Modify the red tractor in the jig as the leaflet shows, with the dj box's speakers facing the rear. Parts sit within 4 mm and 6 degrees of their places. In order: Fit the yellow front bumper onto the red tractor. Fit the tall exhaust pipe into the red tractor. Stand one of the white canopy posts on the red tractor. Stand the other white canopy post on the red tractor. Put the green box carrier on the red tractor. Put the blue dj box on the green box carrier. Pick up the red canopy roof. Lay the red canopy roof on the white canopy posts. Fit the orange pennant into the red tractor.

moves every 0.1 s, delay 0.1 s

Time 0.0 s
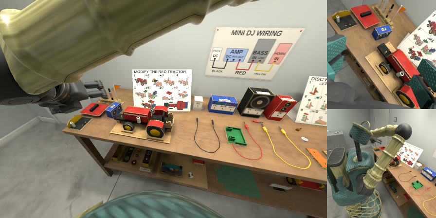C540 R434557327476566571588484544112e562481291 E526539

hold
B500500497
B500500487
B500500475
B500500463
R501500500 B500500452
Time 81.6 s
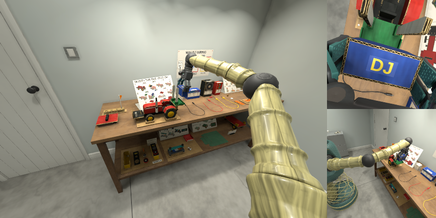C531 R540584467480598496469498595102e603542361 E481530

R500512499
hold
hold
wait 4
R498498499
hold
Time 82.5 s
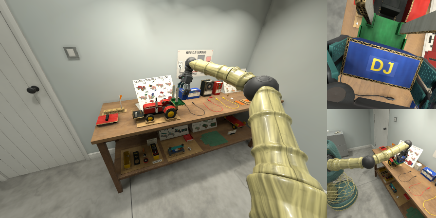C531 R541589467480598496469498595102e605545361 E481530

R499499499
hold
R499500499500499500500
R493503497500499502500e501499499
R488506495501500504500
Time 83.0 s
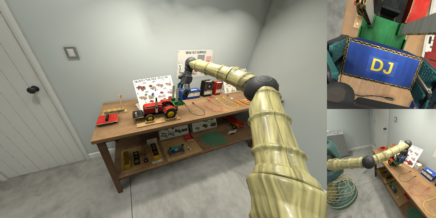C531 R540589466480598496468498595102e605545361 E481530

R488508494502500504500
R491509495
R495509498
R497509499500500501500
R498506499
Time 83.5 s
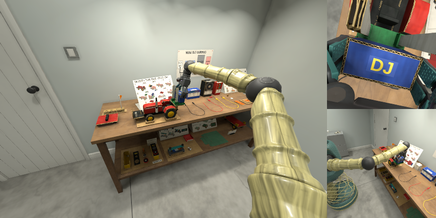C531 R535594464476597497468494595102e608546361 E481530

R499504498
R499502498
R499502498
R499503499
R499505500499500499500
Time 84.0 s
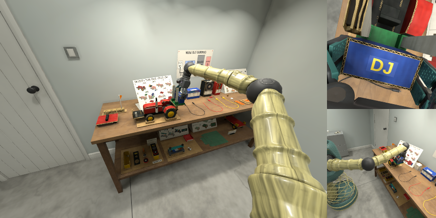C531 R535597464475597497468494595102e609547360 E481530

R499505501497500499500
R499505501496499499500
R499503501
hold
hold
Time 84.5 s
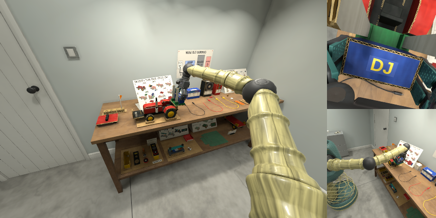C531 R535599465476597493467499594103e606548362 E481530

hold
R499500499500500500510
hold
hold
R500499500
hold
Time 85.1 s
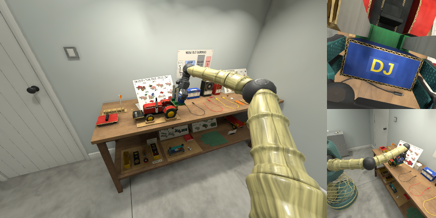C531 R535599464476597493467499594112e606548362 E481530

hold
hold
R501488500
R502475500
R501462500
R500455500
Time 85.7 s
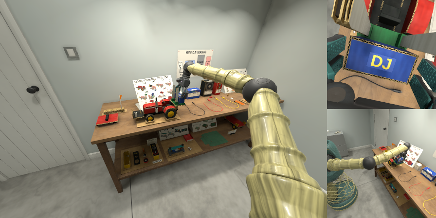C531 R535594465476597493467499594112e605546362 E481530

R500450500
R498448499500501499500
R488453496500504501500
R475463493499507503460
R463480490499511505460
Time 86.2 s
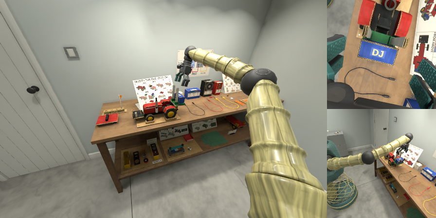C531 R534568464475597494470498595112e599537361 E481530

R452495488499514506460
R448505486498515507464
R448508485499516508500
R449511485499516508500
R450513486500515508500
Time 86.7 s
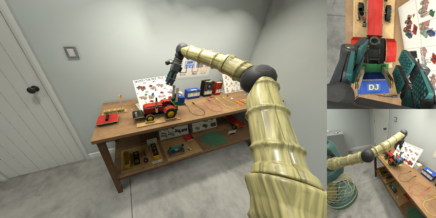C531 R509565458464593500495499600056e598534360 E481530

R449517487501515508500
R449518486501515508500
R450518485501515508500
R450518486501515508500
R451518487502515507500e489490500
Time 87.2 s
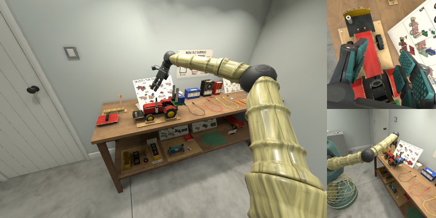C531 R482574451453587512524499597056e597534361 E481530

R451517486503515507500
R450517485503515507500
R451518486503516507500
R451518487504516507500
R450518486505515506500
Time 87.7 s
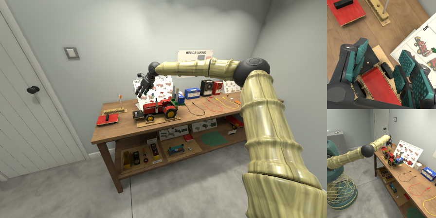C531 R456583444449580530551500586056e586526361 E481530

R450518485505515506500
R452517486505515506500
R454517487505514505500
R455517487505514504500
R454517487505514504500e433484486
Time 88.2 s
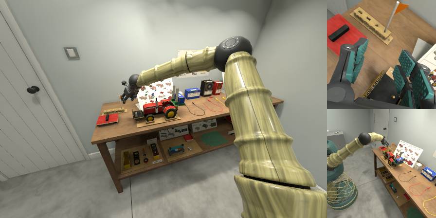C531 R430593437452571551573500569056e558510356 E481530

R452517486506515504500e437498492
R454518487506515504500
R456516488506514504500
R460514488506512503500
R465513489505510502500
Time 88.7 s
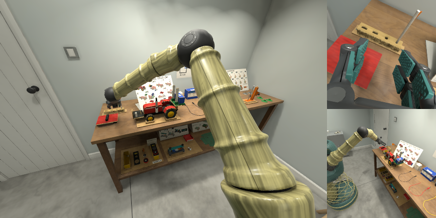C531 R405601430463562569588500547056e525508351 E481530

R472511492504509501500
R477510493504508501500
R482506494503506501500
R486504496502504501500
R493503498
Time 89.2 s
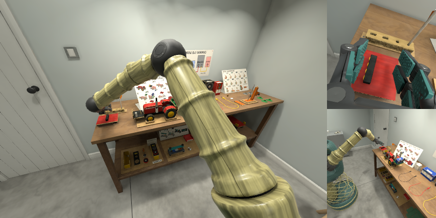C531 R390607426473556578595500532056e505514348 E481530

hold
R500499500501500500500
hold
R499501499500500500480
R499509502
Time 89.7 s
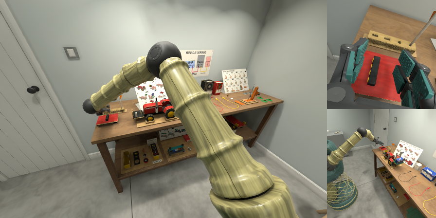C531 R388608426474555580595500531056e502515348 E481530

R499519506
R499528509501500500500
R499532509e490519507
R498527507e491517505
R498520505e493514505
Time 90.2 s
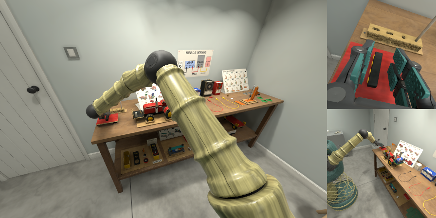C531 R388619429474554580595500531036e499522350 E481530

R499512503
R499505500
R499500499
R499499499500500500478
hold
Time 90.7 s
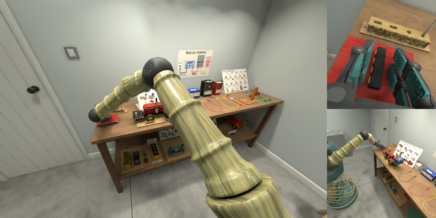C531 R387625430474554580595500531036e497526352 E481530

hold
hold
R500499500
R500494500
R500486500500500500496
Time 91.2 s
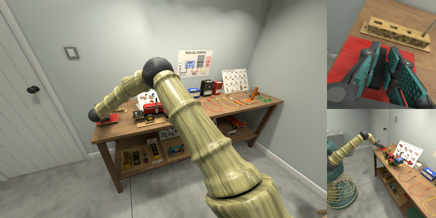C531 R387625430474554580595500531017e497526352 E481530

R501479500
R500476500
R500479499
R500483499
R500490500
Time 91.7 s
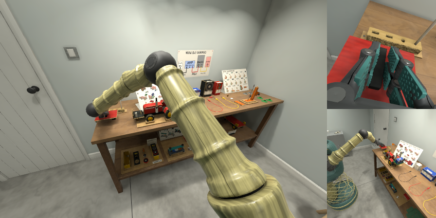C531 R387615430474554580595500531017e499521350 E481530

hold
hold
hold
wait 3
R500500500
hold
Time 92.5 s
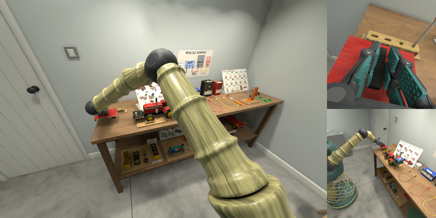C531 R387612430474554580595500531017e500520350 E481530

hold
R510494500
R520487500
R531478501e528477497
R538474501500499500500e535473495
R542472501e540472495
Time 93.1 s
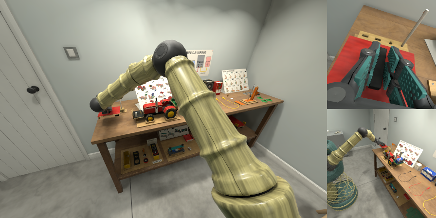C531 R397606431474554580595500531017e507514349 E481530

R544472502e542474495
R544472503e542476494
R545473502e543477492
R546474502e544479491
R547475503500500500500e545481491
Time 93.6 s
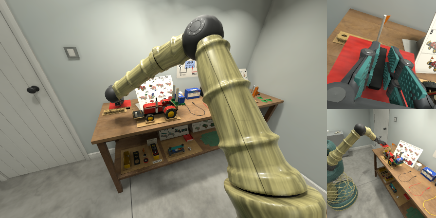C531 R421591432473554580595500532017e530500346 E481530

R547475503e545483489
R546475502e545484488
R545476501e544486487
R545476502500500500500e543487485
R546477502
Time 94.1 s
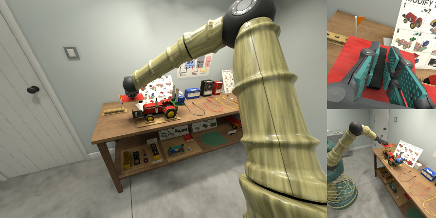C531 R446577433473553580595500532017e555491340 E481530

R546476502
R546475502
R545476502500500500500
R542477502
R539479502
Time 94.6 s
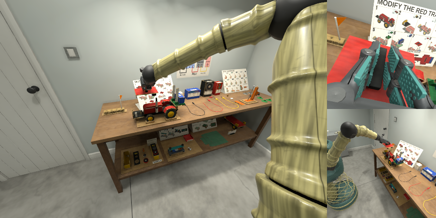C531 R472564434472553580595500532017e580487331 E481530

R534482501e528496482
R530484501e524497484
R524487501500500500500e520499487
R520491501
R514498501
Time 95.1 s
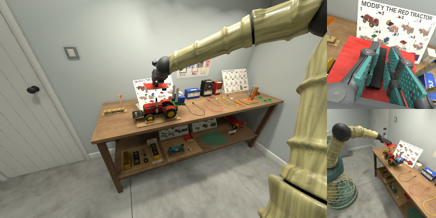C531 R488556435472553580594500533017e595485322 E481530

R509503500
R503504500
hold
hold
hold
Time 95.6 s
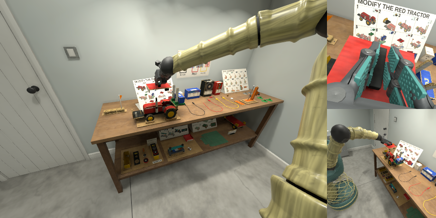C531 R492556435472553580595500533017e599486321 E481530

hold
R509500508
R518500518
R526501525
R530501529500500501500
R529500527
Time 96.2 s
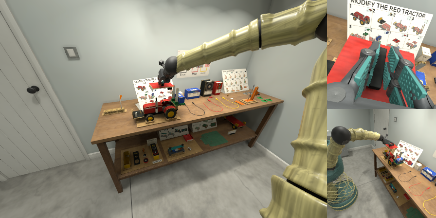C531 R499556442472553580595500533017e602489322 E481530

R526500524
R521500520
R516500516
R512501511
R509503507
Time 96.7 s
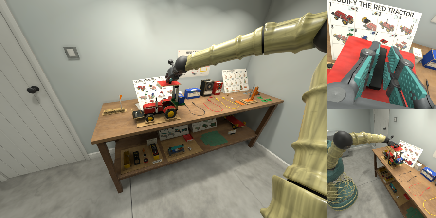C531 R512557454472553580595501533017e608494324 E481530

hold
R501500500500500501500
R499499499
R498499499
R498500500
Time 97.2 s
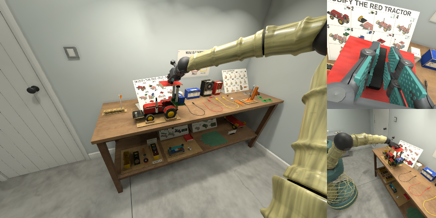C531 R514558456471553580595502533017e610496325 E481530

R498501500
R499502500
R499504500
R499506500
R499508499
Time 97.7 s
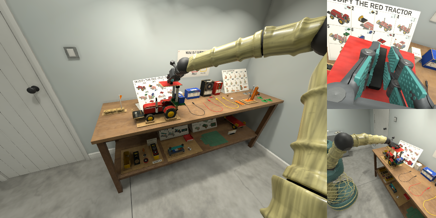C531 R514559456471553580595502533017e609496326 E481530

R499511499499501500500
R499514500
R498515500
R499510499
hold
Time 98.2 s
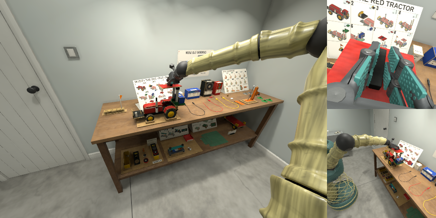C531 R513564456472553580595501532018e609497328 E481530

hold
hold
hold
R500502500501499501500
R500502499502499502500e506505501
R500502499502500503500e508506501
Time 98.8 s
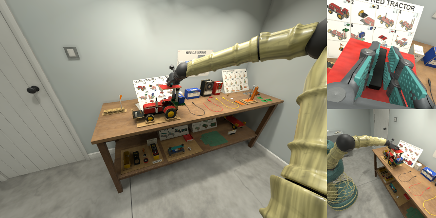C531 R513565456472552580595501532017e610498328 E481530

R500502499503500503500
R500502500503499502500
R500502500503499502500
hold
R499501499
